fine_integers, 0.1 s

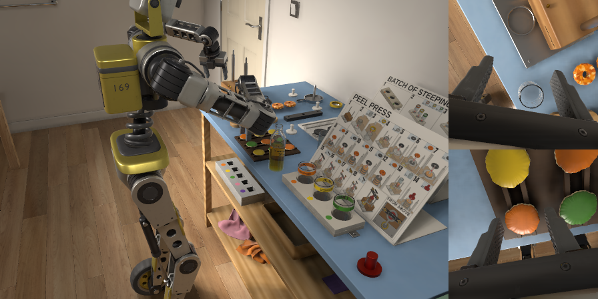R 390 54 29, 0 0 -100, -2 -100 0, 52. L 383 367 170, 26 32 -91, 78 -62 0, 72. Base. Camera -163 -1164 716, 31 81 -49, 93 -35 0
39034,5442,2875,-31389,270,6,5190,38317,36675,16964,-26156,-12660,-5622,7213,0,0,0

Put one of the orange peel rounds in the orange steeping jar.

39039,5429,2127,-31384,270,-16,4956,38312,36674,16962,-26160,-12661,-5619,7213,-2,0,3
